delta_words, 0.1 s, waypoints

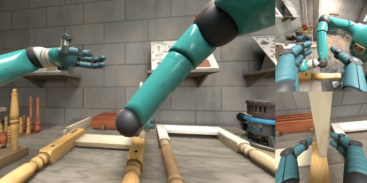R 19 150 481, 17 30 94, 98 1 -18, 46, tips 0 -32 146, 12 31 147, -12 31 147. L -132 -103 312, 97 8 -22, -22 -4 -97, 48, tips 0 33 146, 12 -32 147, -12 -32 146. Base. Head 1 0. Camera 958, 0 0 100, 100 0 0

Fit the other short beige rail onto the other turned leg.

R left 3 up 6 near 17 tipright 1 close 1t500500500i500501500m500500500 L right 0 tipleft 1 close 1t500500500i500500500m500500500 B499500500 E499500
